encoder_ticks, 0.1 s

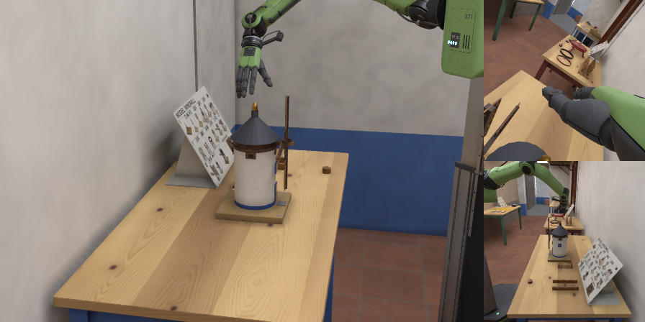R joints -44 116 76 47 82, 480 -460 1185, 3 8 -100, 68 73 7, 40, tips 71 85 88, 27 136 105, 5 143 112, -16 107 120. Torso joints 901. Base. Camera 1477 1161 1643, -48 -81 -34, -86 51 0
1546,3364,2918,2587,2978,40,71,85,88,27,136,105,5,143,112,-16,107,120,901,0,0,2048

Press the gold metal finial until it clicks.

1547,3364,2918,2586,2977,28,60,102,75,27,142,98,4,148,107,-17,140,103,901,0,0,2048
